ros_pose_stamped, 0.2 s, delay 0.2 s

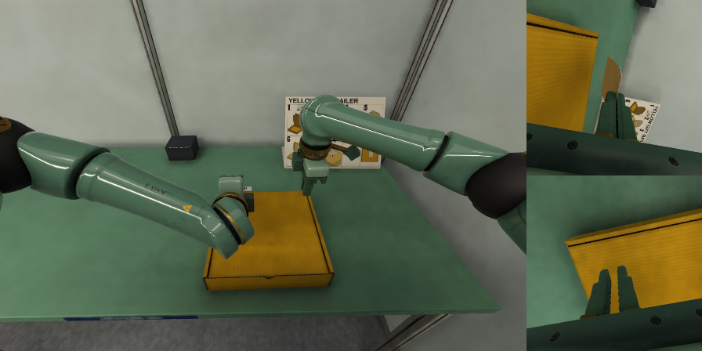R 589 -116 164, 10 0 -100, -99 -4 -10, 11. L 563 68 180, 90 5 -44, 44 2 90, 0. Base. Head 0 38. Camera 177 0 527, 79 0 -61, 0 -100 0
right_pose: {position: {x: 0.5888, y: -0.1156, z: 0.1637}, orientation: {x: -0.722, y: 0.690, z: -0.036, w: 0.032}}
right_gripper: {position: 0.0107}
left_pose: {position: {x: 0.5634, y: 0.0684, z: 0.1798}, orientation: {x: 0.585, y: 0.614, z: 0.384, w: 0.363}}
left_gripper: {position: 0.0000}
base: {forward: 0.0000, left: 0.0000, turn_left: 0.000}
head: {pan: 0.000, tilt: 0.658}

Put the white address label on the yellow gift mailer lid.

right_pose: {position: {x: 0.5971, y: -0.0935, z: 0.1593}, orientation: {x: -0.721, y: 0.691, z: -0.036, w: 0.031}}
right_gripper: {position: 0.0000}
left_pose: {position: {x: 0.5343, y: 0.0074, z: 0.1629}, orientation: {x: 0.585, y: 0.615, z: 0.384, w: 0.363}}
left_gripper: {position: 0.0004}
base: {forward: -0.0003, left: 0.0000, turn_left: 0.000}
